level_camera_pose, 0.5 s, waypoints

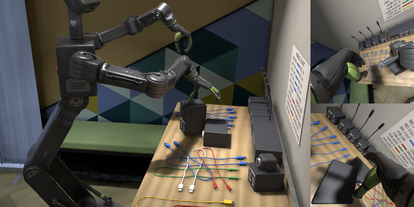R 238 611 1679, 2 100 -4, 100 -2 0, 96, tips 15 -22 118, 21 116 118, 4 117 119, -13 117 116, -28 113 96. L 140 384 1824, 0 100 0, -98 0 -18, 20, tips 15 -29 125, 21 -64 125, 4 -64 125, -12 -65 122, -28 -67 109. Base. Camera 794, 0 35 94, 100 0 0
R560653670502600496600498500096t500500500i500500500m500500500r500500500l500500500 L535596706500600500402500482020t500500500i500500500m500500500r500500500l500500500 B500500500

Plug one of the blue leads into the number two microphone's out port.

R575668656500600498598499482096t500500501m499501500l500501499 Li500500499m500500501
